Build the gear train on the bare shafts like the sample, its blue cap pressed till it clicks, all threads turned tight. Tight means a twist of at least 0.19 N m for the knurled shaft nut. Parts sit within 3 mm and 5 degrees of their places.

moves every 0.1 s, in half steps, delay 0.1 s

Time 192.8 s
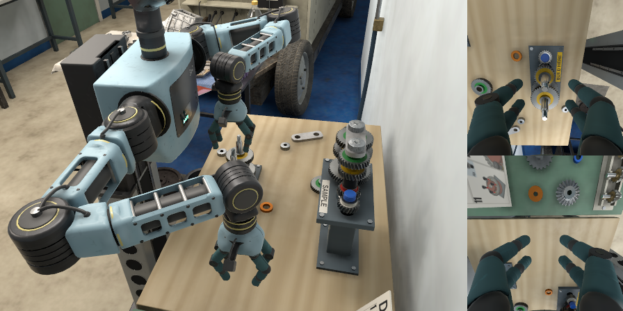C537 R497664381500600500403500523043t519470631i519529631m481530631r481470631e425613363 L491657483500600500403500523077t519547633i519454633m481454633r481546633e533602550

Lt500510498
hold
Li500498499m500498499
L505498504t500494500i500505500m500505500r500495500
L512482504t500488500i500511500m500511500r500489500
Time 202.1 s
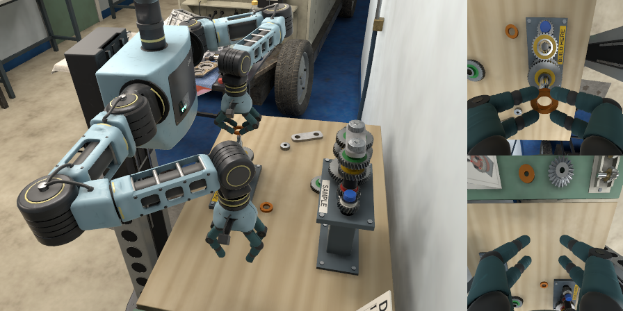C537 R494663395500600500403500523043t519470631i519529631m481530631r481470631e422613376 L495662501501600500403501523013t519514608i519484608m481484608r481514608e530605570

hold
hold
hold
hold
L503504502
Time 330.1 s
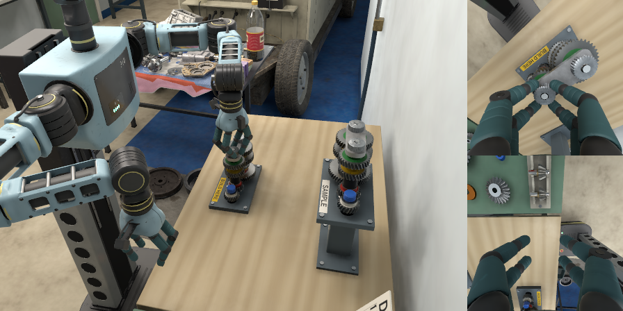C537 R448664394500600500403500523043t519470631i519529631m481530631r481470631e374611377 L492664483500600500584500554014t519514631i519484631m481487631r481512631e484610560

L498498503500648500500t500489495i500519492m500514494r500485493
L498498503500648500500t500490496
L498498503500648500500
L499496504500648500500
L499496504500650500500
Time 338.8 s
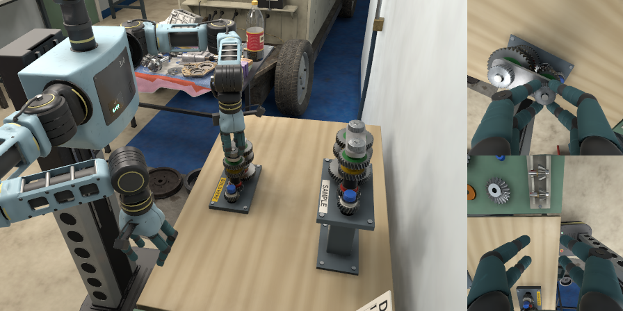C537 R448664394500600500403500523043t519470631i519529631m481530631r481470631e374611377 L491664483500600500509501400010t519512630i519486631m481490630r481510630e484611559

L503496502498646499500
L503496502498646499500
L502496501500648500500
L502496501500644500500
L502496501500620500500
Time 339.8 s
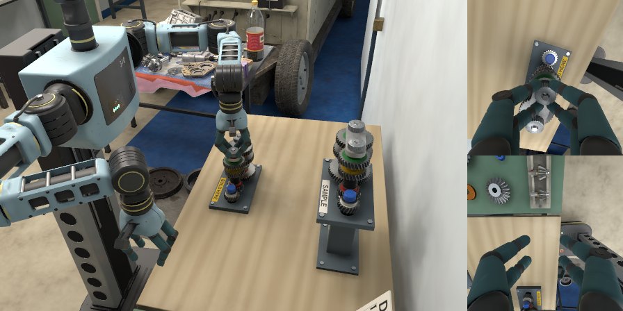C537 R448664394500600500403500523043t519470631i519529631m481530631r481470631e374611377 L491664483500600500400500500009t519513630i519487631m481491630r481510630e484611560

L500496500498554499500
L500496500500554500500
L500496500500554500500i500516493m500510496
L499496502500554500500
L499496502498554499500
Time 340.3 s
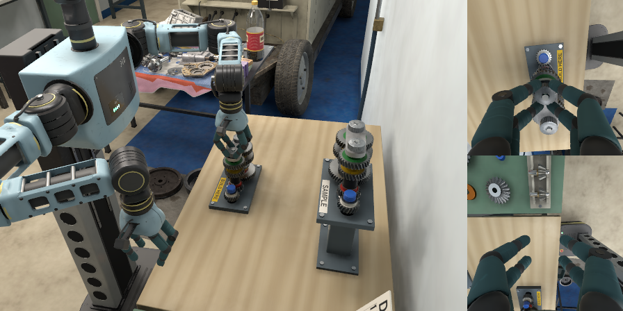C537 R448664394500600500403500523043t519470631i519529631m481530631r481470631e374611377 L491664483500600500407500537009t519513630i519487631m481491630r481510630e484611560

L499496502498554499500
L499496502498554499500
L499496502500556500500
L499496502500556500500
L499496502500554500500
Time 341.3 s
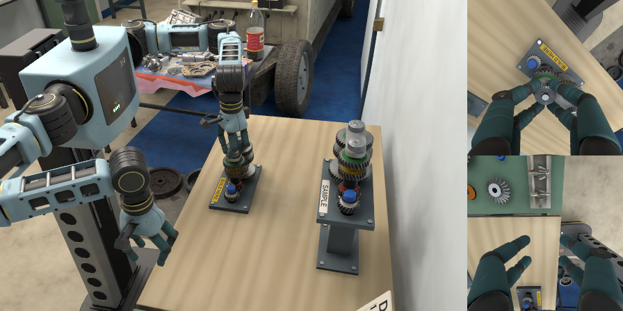C537 R448664394500600500403500523043t519470631i519529631m481530631r481470631e374611377 L492664483500600500453500588009t520512630i519487631m481492629r481510630e484611560

hold
L498498503500500500500
hold
hold
L498498503500498500500
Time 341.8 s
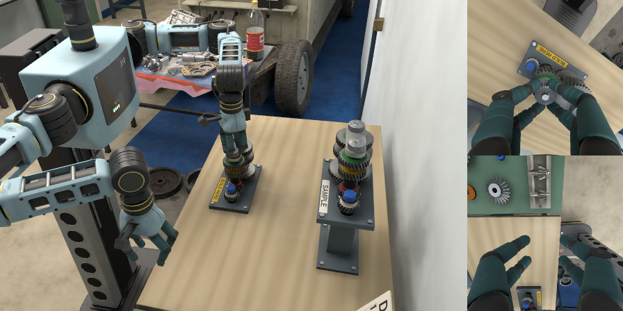C537 R448664394500600500403500523043t519470631i519529631m481530631r481470631e374611377 L492664483499600500469500595008t520511630i519487631m481493629r481510630e484611560

hold
hold
L498498503500510500500
L499498502500522500500
L499498502500524500500
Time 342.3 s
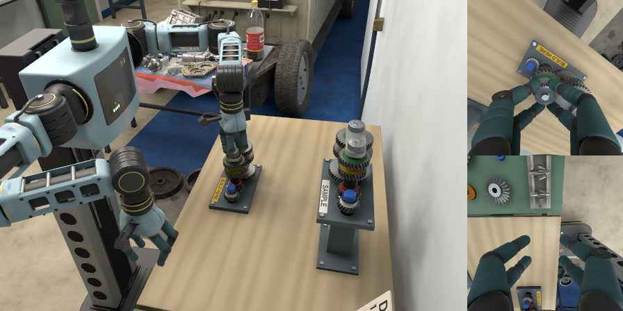C537 R448664394500600500403500523043t519470631i519529631m481530631r481470631e374611377 L492664483499600500470500595008t520511630i519487631m481493629r481510630e484611560

hold
hold
L498498503
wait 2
Lt499494497i500515493m500508496r500488494
Lt499501499i500506496m500499499r500496497
Lt499512501i500493500m500486502r500510501
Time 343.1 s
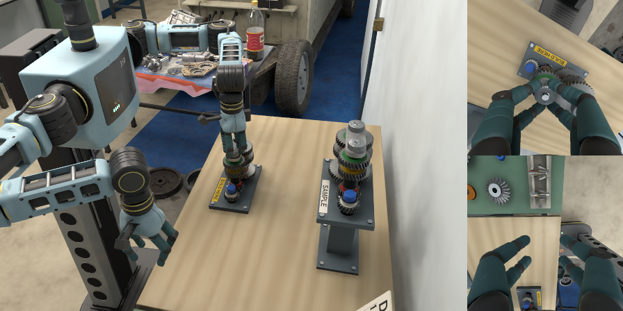C537 R448664394500600500403500523043t519470631i519529631m481530631r481470631e374611377 L492664483499600500477500597008t521510629i519486631m481493629r481510630e484611560

Lt499517501i500486500m500479502r500517501
Lt498518502i500485501m500478503r500518502
Lt498510501m500484501r500513501
Lt499503500i500495500m500493500r500506500
Li500499500m500499500r500501500
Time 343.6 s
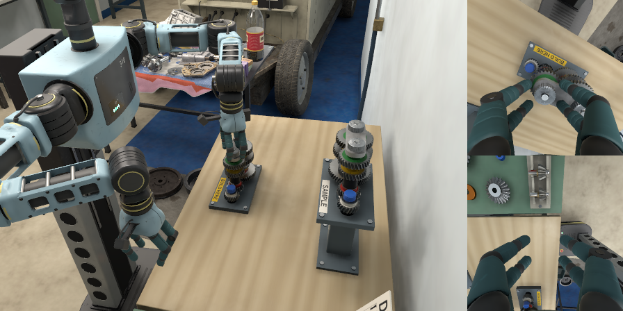C537 R448664394500600500403500523043t519470631i519529631m481530631r481470631e374611377 L492664483499600500478500598041t519529631i519472631m481472631r481528631e484611560

L499498502t500499500
L499494502
L498486503
L496470505
L498452513498496499500
L499438539498484499500
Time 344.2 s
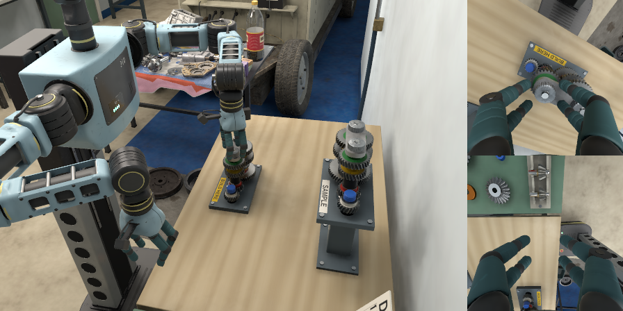C537 R448664394500600500403500523043t519470631i519529631m481530631r481470631e374611377 L492663483499600500478500598040t519528631i519471631m481472631r481528631e484610560

L501434567500468500500
L503440598501450498500
L502446617501436498500
L502452627501426498500
L503456630500422500500
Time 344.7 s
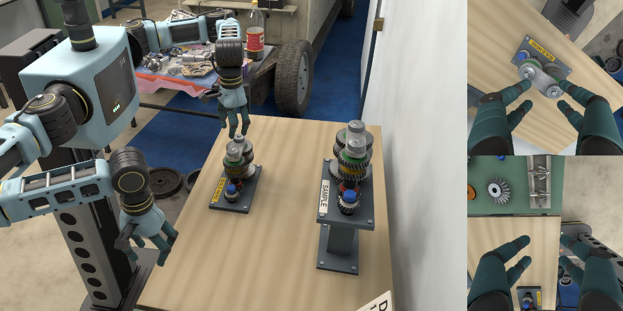C537 R448664394500600501403500523043t519470631i519529631m481530631r481470631e374611377 L492651496500600499457501590040t519528631i519471631m481472631r481528631e483606572

L503458630502424501500
L503462623502432501500
L501468604502450501500
L500476579502466501500
L499486549
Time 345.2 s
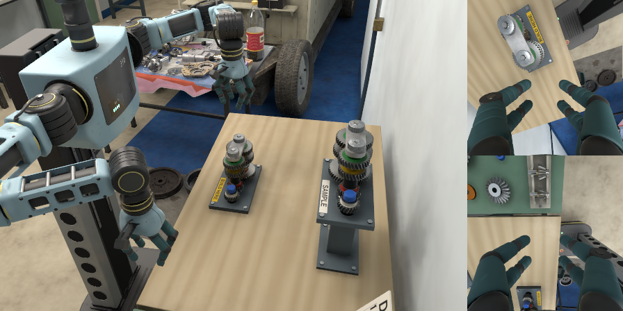C537 R448664394500600501403500523043t519470631i519529631m481530631r481470631e374611377 L493643520501600499421501561040t519528631i519472631m481472631r481528631e475604593

hold
hold
hold
hold
hold
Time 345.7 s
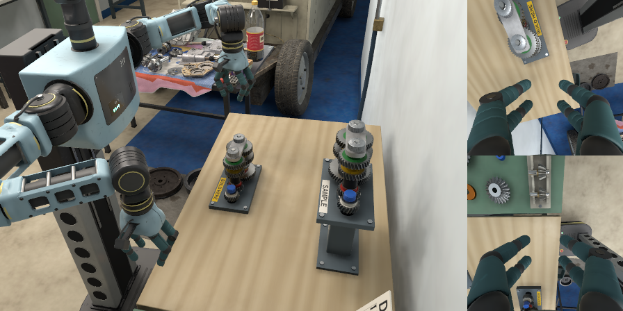C537 R448664394500600500403500523043t519470631i519529631m481530631r481470631e374611377 L493641526500600500416500554040t519528631i519472631m481472631r481528631e472604597

hold
hold
hold
hold
hold
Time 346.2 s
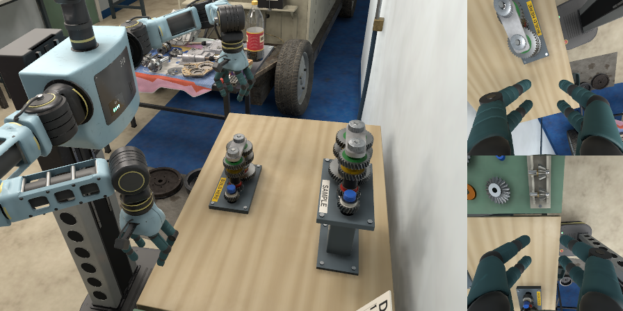C537 R448664394500600500403500523043t519470631i519529631m481530631r481470631e374611377 L493641526500600500416500554040t519528631i519472631m481472631r481528631e472604597

hold
hold
hold
hold
hold
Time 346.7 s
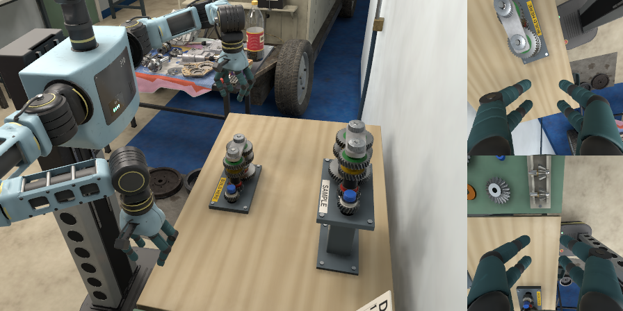C537 R448664394500600500403500523043t519470631i519529631m481530631r481470631e374611377 L493641526500600500416500554040t519528631i519472631m481472631r481528631e472604597

done
